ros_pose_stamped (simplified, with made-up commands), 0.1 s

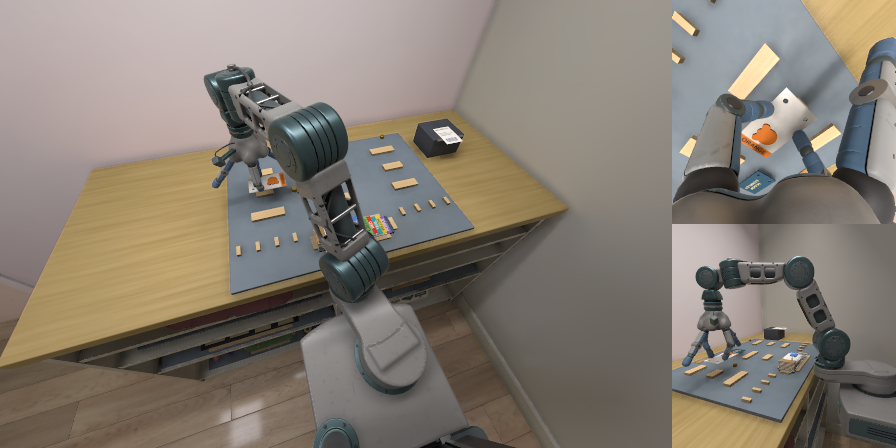R 594 213 1053, 0 0 -100, 100 0 0, 43, tips 0 -31 157, 122 0 140, 0 31 158, -119 0 142. Base. Head -17 53. Camera 11 142 1545, 57 -17 -80, -29 -96 0
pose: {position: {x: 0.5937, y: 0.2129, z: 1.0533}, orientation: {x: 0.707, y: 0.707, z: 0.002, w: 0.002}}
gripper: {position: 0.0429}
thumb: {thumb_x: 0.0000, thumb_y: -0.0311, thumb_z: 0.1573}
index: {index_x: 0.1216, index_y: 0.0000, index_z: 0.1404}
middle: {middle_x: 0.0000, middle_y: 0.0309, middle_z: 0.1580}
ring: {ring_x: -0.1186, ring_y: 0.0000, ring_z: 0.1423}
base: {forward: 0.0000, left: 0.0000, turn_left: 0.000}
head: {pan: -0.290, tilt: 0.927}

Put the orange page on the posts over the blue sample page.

pose: {position: {x: 0.5500, y: 0.1822, z: 1.0572}, orientation: {x: 0.707, y: 0.707, z: 0.000, w: 0.000}}
gripper: {position: 0.0277}
thumb: {thumb_x: 0.0000, thumb_y: -0.0293, thumb_z: 0.1567}
index: {index_x: 0.1216, index_y: 0.0000, index_z: 0.1406}
middle: {middle_x: 0.0000, middle_y: 0.0279, middle_z: 0.1577}
ring: {ring_x: -0.1186, ring_y: 0.0000, ring_z: 0.1422}
